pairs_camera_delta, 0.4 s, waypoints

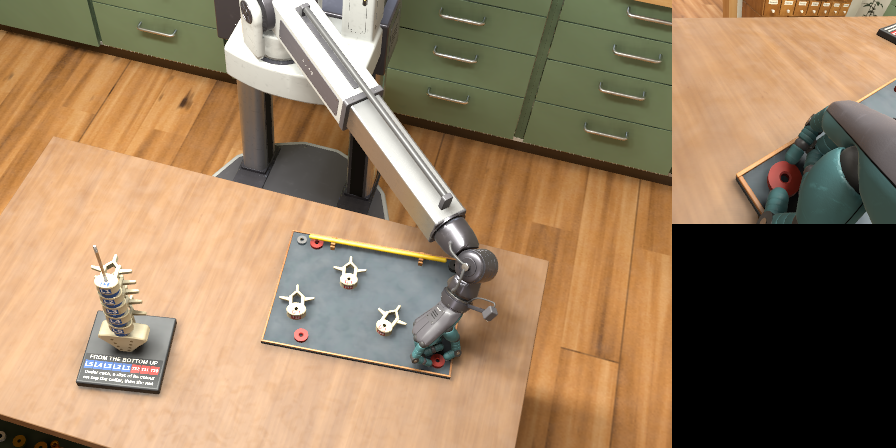R 210 288 1793, 16 82 54, -94 29 -16, 9, tips 17 27 104, 18 67 105, 6 35 83, -9 30 75, -18 31 67. Base. Camera 1615, 3 -60 -80

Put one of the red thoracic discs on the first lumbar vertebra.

position x=-1 y=-37 z=-48 grip=-9 thumb thumb_x=+0 thumb_y=+5 thumb_z=-2 index index_x=+0 index_y=-4 index_z=-2 middle middle_x=+0 middle_y=-2 middle_z=-6 ring ring_x=+0 ring_y=-1 ring_z=-6 little little_x=+1 little_y=-1 little_z=-6 | base forward=+0 left=+0 turn_left=+0.0
